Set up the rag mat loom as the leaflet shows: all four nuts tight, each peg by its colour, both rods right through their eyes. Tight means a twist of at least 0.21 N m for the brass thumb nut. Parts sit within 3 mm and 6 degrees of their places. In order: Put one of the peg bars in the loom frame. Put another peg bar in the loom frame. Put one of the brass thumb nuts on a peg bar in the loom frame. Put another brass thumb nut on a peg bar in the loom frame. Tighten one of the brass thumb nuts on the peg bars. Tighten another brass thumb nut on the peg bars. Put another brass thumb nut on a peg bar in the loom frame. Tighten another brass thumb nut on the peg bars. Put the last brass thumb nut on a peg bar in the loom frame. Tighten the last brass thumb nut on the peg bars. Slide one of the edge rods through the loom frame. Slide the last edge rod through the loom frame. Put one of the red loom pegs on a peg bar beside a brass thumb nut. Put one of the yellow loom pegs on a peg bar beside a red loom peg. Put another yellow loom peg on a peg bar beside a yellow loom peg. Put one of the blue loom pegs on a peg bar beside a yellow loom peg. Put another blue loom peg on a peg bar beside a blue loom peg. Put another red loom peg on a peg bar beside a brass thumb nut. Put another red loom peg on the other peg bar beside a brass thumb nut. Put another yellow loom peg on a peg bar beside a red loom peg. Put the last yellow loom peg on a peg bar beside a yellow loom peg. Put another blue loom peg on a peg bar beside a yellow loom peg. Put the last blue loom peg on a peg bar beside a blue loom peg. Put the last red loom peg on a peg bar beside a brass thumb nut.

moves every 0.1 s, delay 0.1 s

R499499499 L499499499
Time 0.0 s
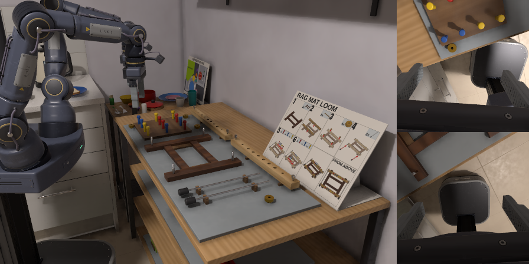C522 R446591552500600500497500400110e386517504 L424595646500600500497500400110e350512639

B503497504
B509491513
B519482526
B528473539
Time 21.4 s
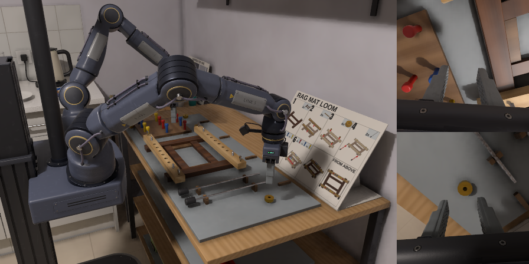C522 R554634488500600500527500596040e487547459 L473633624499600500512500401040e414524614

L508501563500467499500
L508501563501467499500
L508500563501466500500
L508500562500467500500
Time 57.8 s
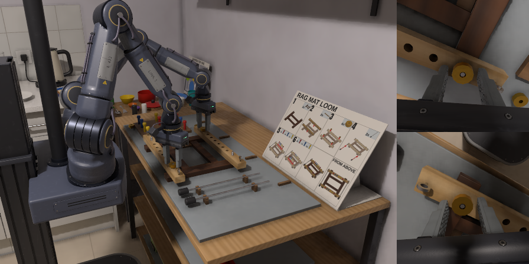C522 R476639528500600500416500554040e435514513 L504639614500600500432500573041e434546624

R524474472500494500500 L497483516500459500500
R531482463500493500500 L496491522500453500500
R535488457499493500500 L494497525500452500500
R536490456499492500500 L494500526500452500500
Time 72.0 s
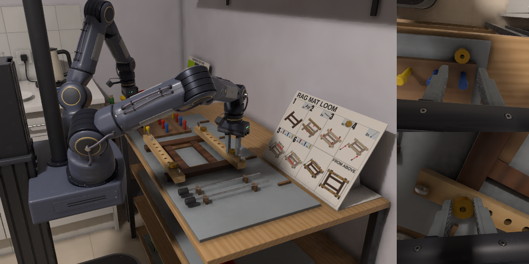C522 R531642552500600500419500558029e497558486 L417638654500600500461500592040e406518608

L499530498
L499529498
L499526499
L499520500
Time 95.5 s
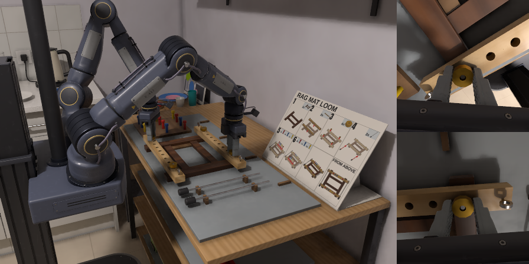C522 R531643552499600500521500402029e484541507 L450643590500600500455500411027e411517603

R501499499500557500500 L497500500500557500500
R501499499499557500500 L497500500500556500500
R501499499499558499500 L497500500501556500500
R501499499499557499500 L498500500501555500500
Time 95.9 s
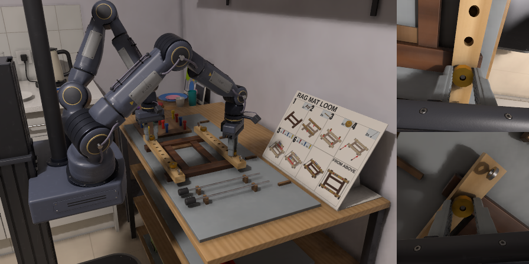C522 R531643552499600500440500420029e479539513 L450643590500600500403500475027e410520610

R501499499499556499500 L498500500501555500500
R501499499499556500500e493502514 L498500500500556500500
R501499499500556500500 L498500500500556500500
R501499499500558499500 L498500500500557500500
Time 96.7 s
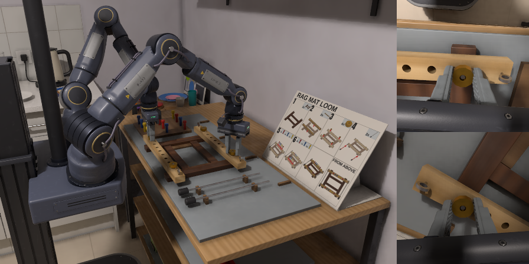C522 R531643552499600500426499567029e472540527 L449643590500600500484500599027e408526622

R500499499500537499500e488507521 L499500499500536500500
R500499499500518499514 L499500499500517500514
R500499499500506499507 L499500499500506500509
hold
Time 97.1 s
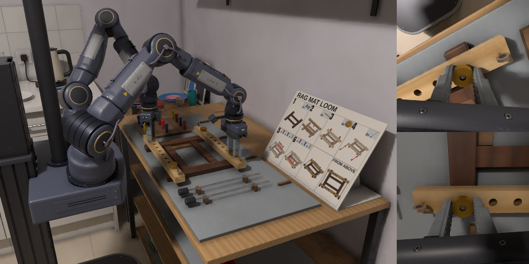C522 R532643552500600500454499589029e469541532 L449643590500600500519500598034e408528624

hold
R500499499499500500500
hold
R499499500500496500500 L499499499500496499500
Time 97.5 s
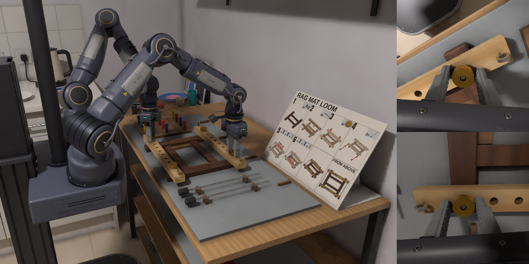C522 R532643552500600500455500589036e468542532 L449643590499600500519500598036e408528624

R499499500501477500500 L499499499500477499500
R499499499500456500500 L499499500500456500500
R499500498500446500500 L500500499500446500500
R500499499500444500500 L500500499500444500500
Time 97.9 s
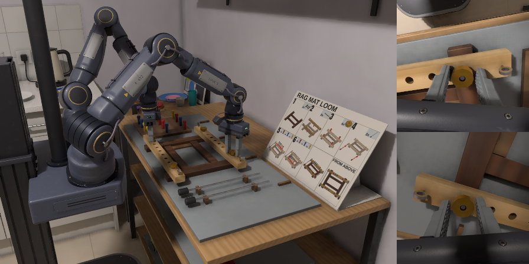C522 R532643552500600500415500553036e471540528 L449643590500600500466500594036e408525621

R499499499500444500500 L499499499500444500500
R499499500501443500500 L499499500500443501500
R499500499500444500500 L499499499500444500500
R500500499500444500500 L500499499500444500500
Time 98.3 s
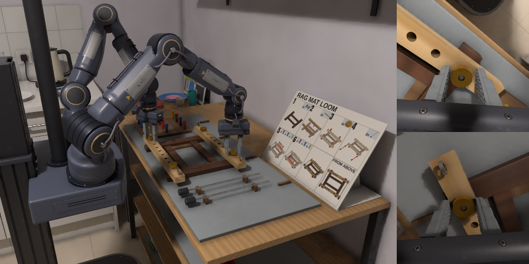C522 R532643552500600500404500472036e475539521 L449643590500600500407500537036e409522615

R499499500500444500500 L499499499500444500500
R499499500500443500500 L500500500500443500500
R499499499500444500500 L499500500500443500500
R499499499500444500500 L499499500500443501500
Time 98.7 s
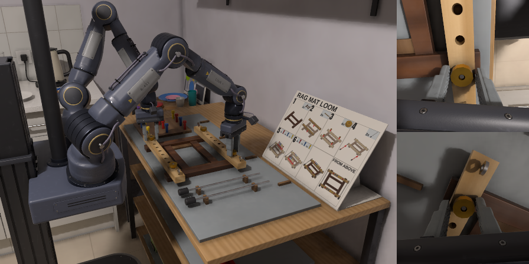C522 R532643552500600500457500410036e479539514 L449643590500600500411500455036e410520609

R499499499500445501500 L499499499500445501500
R499499499500444500500 L500499499500444500500
R500500500500443500500 L500500499500444500500
R499499500500444500500 L499500500500445500500
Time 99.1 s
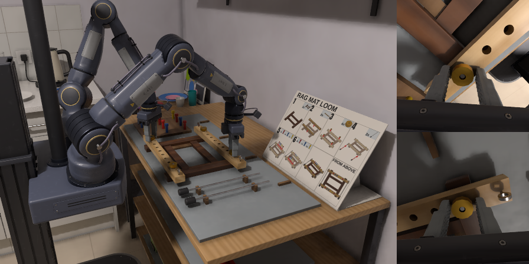C522 R532643552500600500538500407036e483541508 L449643590500600500473500404036e411517603

R499499500500444500500 L499499500500444500500
R499499499500445500500 L499499499500444500500
R499500499500444500500 L499500499500444500500
R499500500500444500500 L499500500500445500500
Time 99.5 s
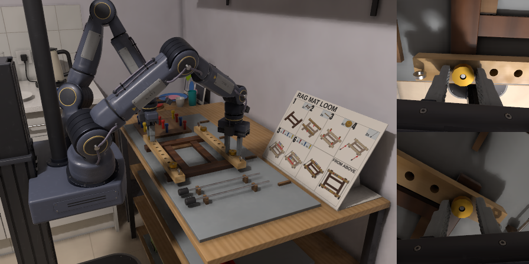C522 R532643551500600500594500466036e486543502 L449643590500600500553500415036e412516595

R499499500500444500500 L499499500500445500500
R499499500500443500500 L499499500500443500500
R500499499500444500500 L499499500500443500500
R500500499500443500500 L500500500500443500500
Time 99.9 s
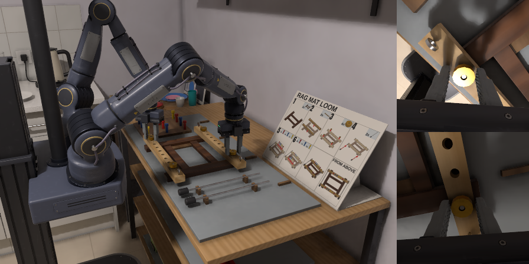C522 R532643552500600500588500548036e490546497 L449643590500600500599500484036e413515586

R499500500500445500500 L500500499500445500500
R499499500500445500500 L499500499500445500500
R499499500500444500500 L498499500500444500500
R499499500501444500500 L498499500500445500500
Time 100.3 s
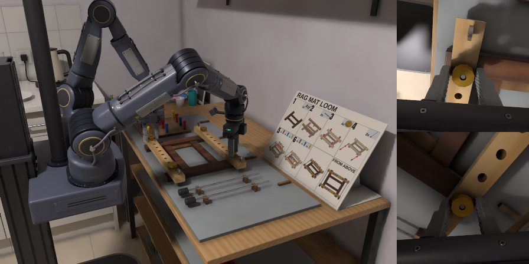C522 R532643551500600500525500597036e492549493 L449643590500600500579500562036e415515577

R499499500501443500500 L499499500500444500500
R499500499500444500500 L500500500500445500500
R499500500500444500500 L499500500500445500500
R499499500500448500482 L499499500500448500482
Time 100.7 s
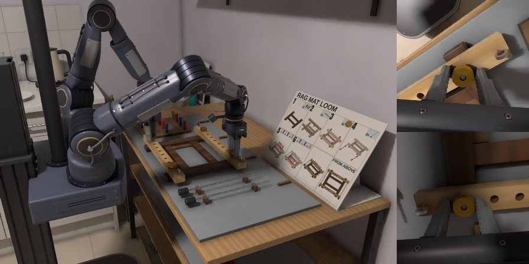C522 R532643551499600500444500583036e495553490 L449643590500600500507500600036e418517565

R499499500500463500500e506511492 L499499500500463500500
R498499500500482500500e506511492 L499500500501483500500
L499500500
R501500499500499499500 L499500500500499500500
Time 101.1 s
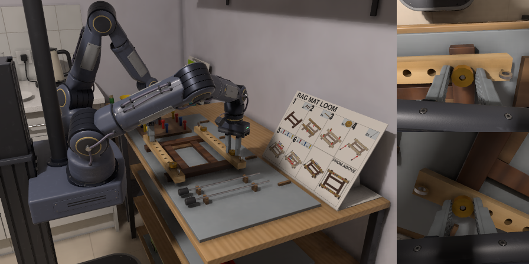C522 R531643552499600500419500558028e497557487 L449643590500600500472500596029e419519560

hold
hold
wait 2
R500500499500523500500 L499499500500522500500
R500500499500545500500 L499499500500544500500
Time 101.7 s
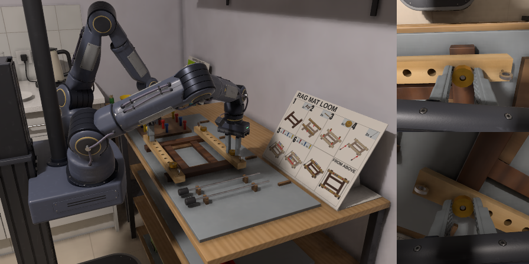C522 R531643552500600500420500561028e497556487 L449643590500600500475500597029e419518562

R500499499500553499500 L499500500500553500500
R500499499500554500500 L499500500500553500500
R500499499499554500500 L499499500500552500500
R500499499499554500500e496494508 L499499500500553500500
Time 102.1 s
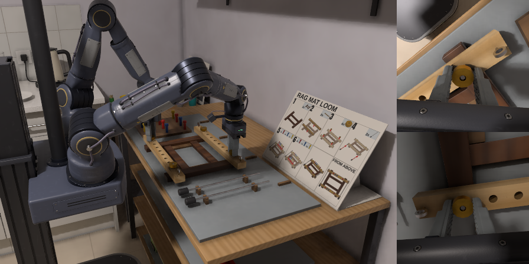C522 R531643552500600500485499599027e494552490 L449643590500600500550500586029e416516572

R500499499499555500500 L499499499500553500500
R501499499499555500500 L499499499499553500500
R501499499499556500500 L499499499499554500500
R500499500499554500500 L499500499500553500500
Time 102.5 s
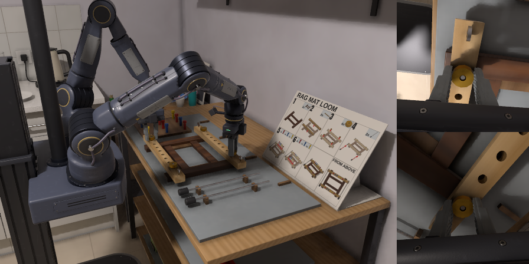C522 R531643552499600501560500580027e492549493 L449643590500600500597500524029e415515582

R500499500499554500500 L498500499500552500500
R501499500499554500500 L498500499500552500500
R501499500499554500500 L498500499500552500500
R501499500500555500500 L498500499500553501500
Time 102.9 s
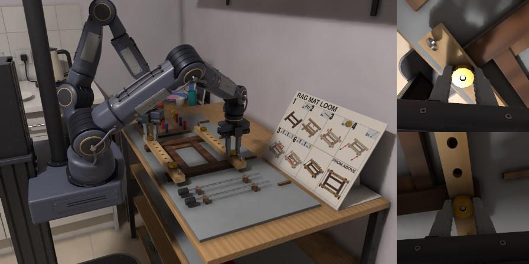C522 R531643552499600500599501514027e489545498 L450643590500600500585500448029e413515590

R501499500500554499500 L498500499500552501500
R501499500500553499500 L497500499500552501500
R501499500500554500500 L497500499500553501500
R501499500500555500500e494497511 L497500499500553501500
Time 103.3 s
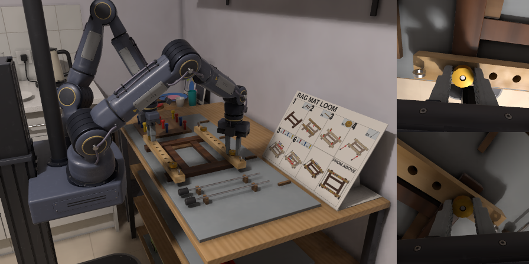C522 R531643552500600500580501439027e486542503 L450643590501600500523500403029e412516598

R501499500500555499500 L497500500500552501500
R501499499500555499500 L497500500500553501500
R501499499499555500500 L497500500500553500500
R501499499499554500500 L497500500500553500500
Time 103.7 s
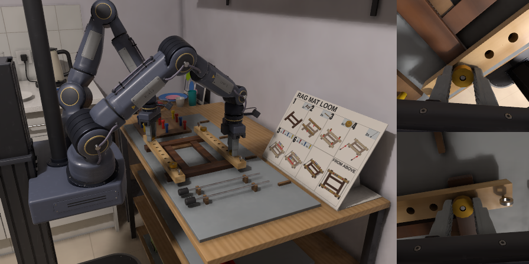C522 R531643552499600500513501401027e483541508 L450643590500600500448500415029e411518605

R501499499499555499500 L497500500501553500500
R501499499499556499500 L497500500501553500500
R501499499499556499500 L497500501501553500500
R501499499499554499500 L498500501501553500500
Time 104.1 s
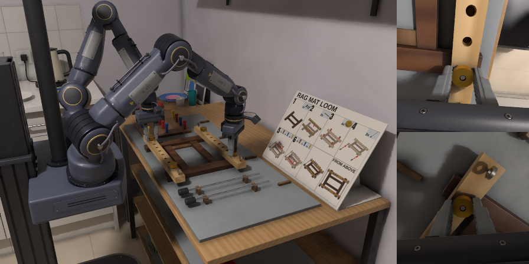C522 R531643552499600500438500422027e479539514 L450644590500600500402500478029e410521612

R501499499499554500500 L498500501501553500500
R501499499499555500500 L498500501500554500500
R501499499499555499500 L498500499500554500500
R501499499500552499500 L497500499500550500500
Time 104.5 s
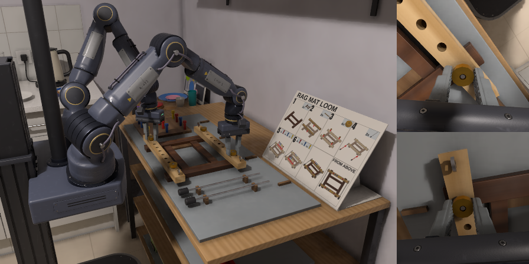C522 R531643552499600500401499487027e475539521 L450643590500600500416500554028e409523617

R501499500500534499500 L497500499500531501500
R501499500500516499500 L497500499500513501500
hold
hold
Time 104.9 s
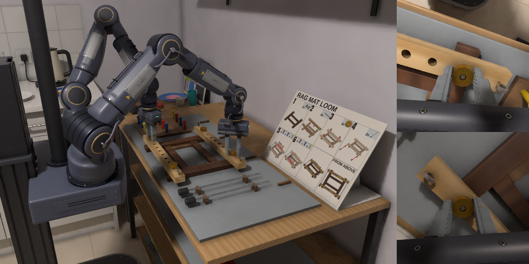C522 R531643552500600500403500526029e474539524 L450643590500600500441500581028e409524619

L498500500500524500500
L498500500500543500500
L498500500500533500500
hold
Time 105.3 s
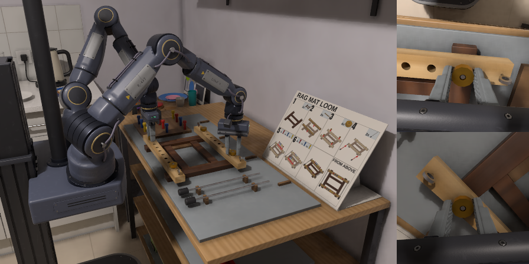C522 R531643552500600500403500526029e473539524 L450643590501600500474500596030e408526622

L498500500500503501500
hold
hold
R501499499500501500514 L498500500500499500515
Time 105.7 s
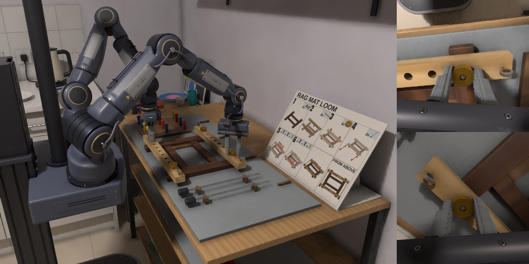C522 R531643552500600500403500526029e473539524 L450643590500600500480500598029e408526622

R501499499500501500511 L498500500500499500511
hold
hold
hold
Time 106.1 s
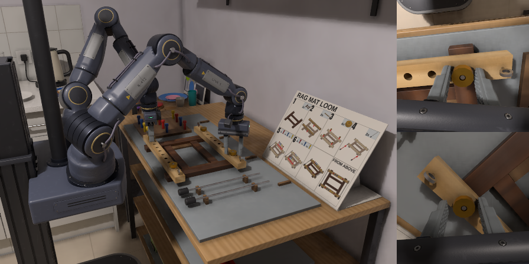C522 R532643552499600500404500527040e474540524 L449644590500600500479500598040e408526622

hold
R499497500 L499498499
R499489499 L499488499
R499479497500498500500 L500478499500497501500
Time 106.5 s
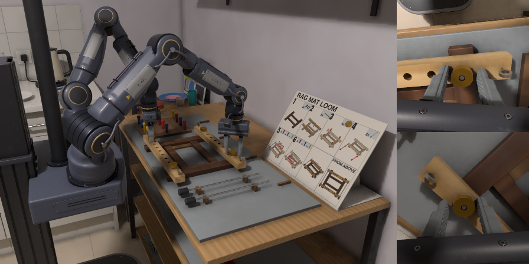C522 R532641552499600500404500527040e473539523 L449642590500600500479500598040e406525622

R500474487495485500497 L505476498499483504500
R502476475490471501500e498491489 L510479496497467507500
R504484466487463500500e499491488 L516486494495459508500
R505491460486460498500 L520490493493455509500
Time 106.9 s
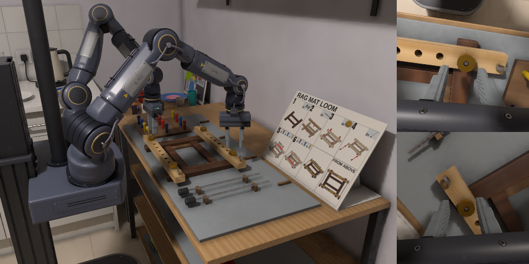C522 R533632542502599488400500491037e471534519 L453633589493600494442501581040e405524620

R506494458486459496500 L523494493492454508500
R507495460487460494500 L524496493491455506500
R507495461488460492500 L525496493490454504500
R508494462489460491500 L526496493490454502500
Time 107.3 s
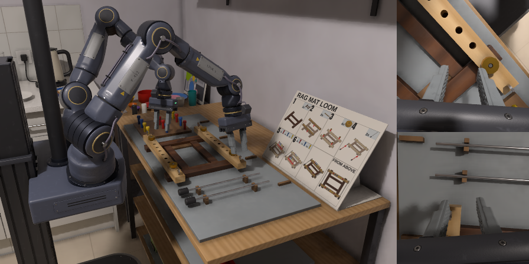C522 R536630525522594475424501435037e466527513 L464631586494597475403500525040e409526621

R509494462490460489500 L527496493490455500500
R509494464492460487500 L528496494489455498500
R508494466495460487500 L529496496490455496500
R507494467497460486500 L529496497490454495500
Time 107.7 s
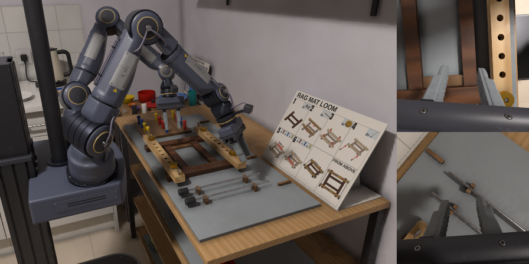C522 R540628510551585487475500403037e460519502 L476630584517591463409500458040e409525621

R506495468499461486500 L530495497491454493500
R504495472501462487500 L529495499493455492500
R503495477502470490500 L526496500495459492500
R502495485503480493500e511504486 L522496500497465492500
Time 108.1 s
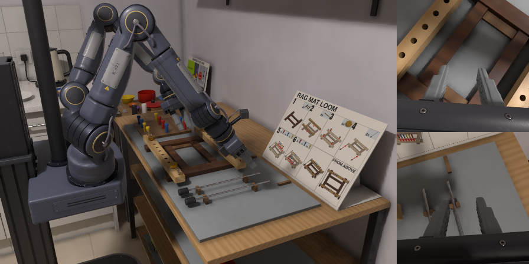C522 R542626497564575518527500404037e460518497 L489628583547584475453500411040e410521612

R501496490502486495500e510504489 L520497501498466492500
L519496501499468492500
L517496502500470493500
L516497503500470493500e516501426
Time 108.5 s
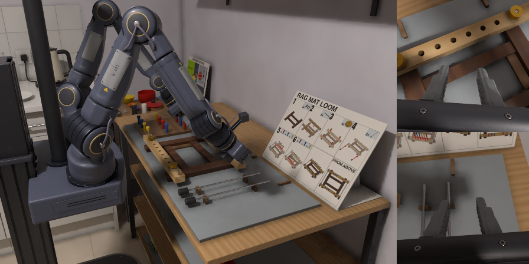C522 R542625495564571527539500408037e462519494 L498627583563578500500500400040e417516586

L517497504502467492500e515512408
L515496504503470493500
L509495500502482495500
R499499500 L502498500501494498500
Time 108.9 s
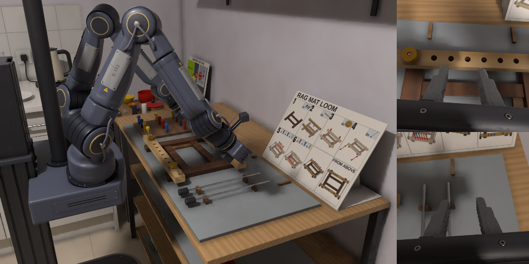C522 R542626494564571527539500408037e462519494 L504625584565571527539500408040e420522552

hold
hold
hold
hold
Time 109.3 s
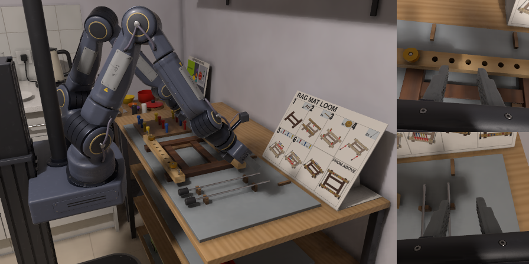C522 R542626495564571527539500408037e462519494 L504626585565571528539500408040e420523551

L498500500
hold
L498499500
hold
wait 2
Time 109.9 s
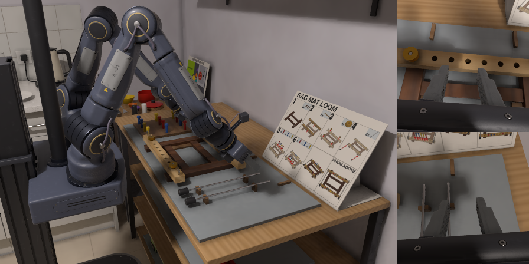C522 R542626495564571527539500408037e462519494 L504626584565571528539500408040e420523551

B497499500
B489497500
B479495500
B469493500
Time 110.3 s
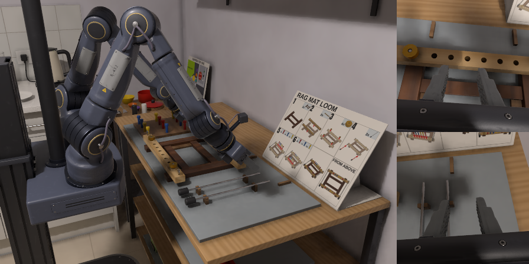C522 R539626492564572527539500408037e458519491 L500626582564571528539500408040e416522548

B460491500
B452490500
B445488500
B440487500
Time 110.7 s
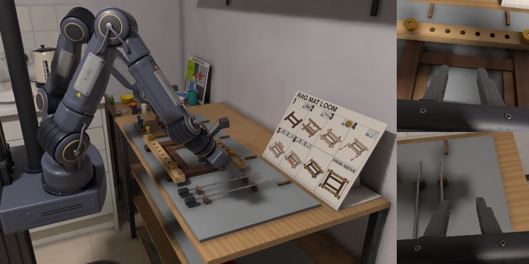C522 R522626480564572527539500408037e441519479 L483626570565571528539500408040e400522536

B437486500
B434485500
B433485499
B434485499
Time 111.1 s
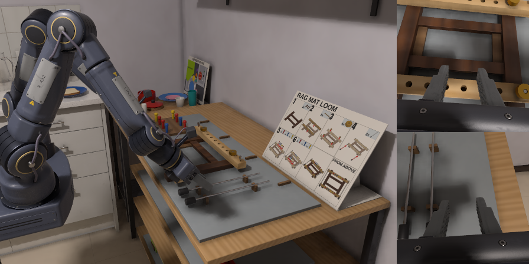C522 R499625463565571527539500408037e418519463 L460626553565571528539500408040e377523519

B436485500
B440486500
B446488500
B453490500
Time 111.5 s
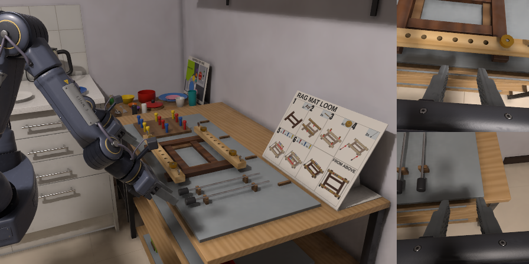C522 R477625447565571527539500408037e397519447 L439626537565571528539500408040e355523503

B461492500
B469493500
B479495500
B489498500
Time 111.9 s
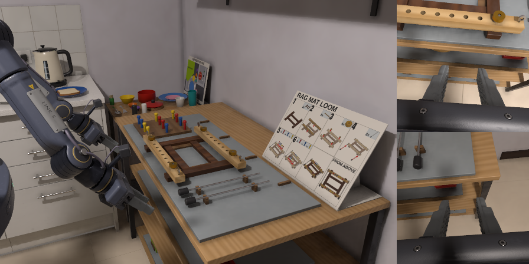C522 R465625439565571527539500408037e386519439 L427626528565571528539500408040e344523495

hold
hold
hold
hold
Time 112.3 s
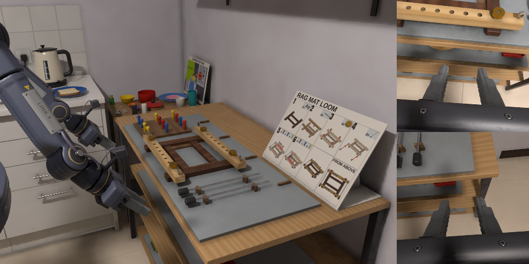C522 R465626439564572527539500408037e385519438 L427626529564571528539500408040e343523495

L498499499
hold
hold
L500500500
L507501495
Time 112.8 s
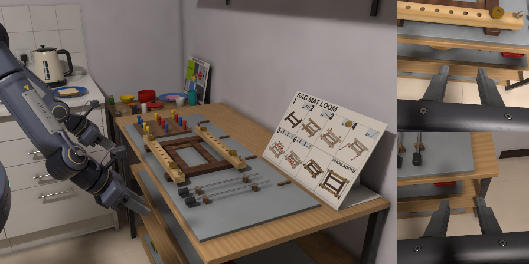C522 R465626439565571527539500408037e385519438 L427626528565571528539500408040e343523494

L517503489
L529506483
L537508478
L543509474
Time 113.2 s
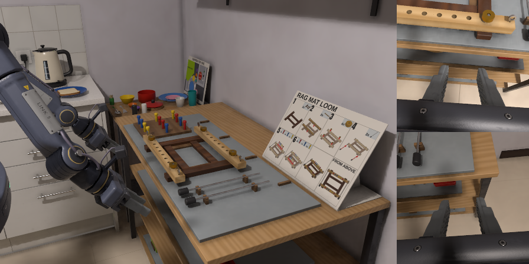C522 R465626439565571527539500408037e385519438 L438629521564571528539500408040e349532483

L545509473
L548509472
L547509472
L546510472
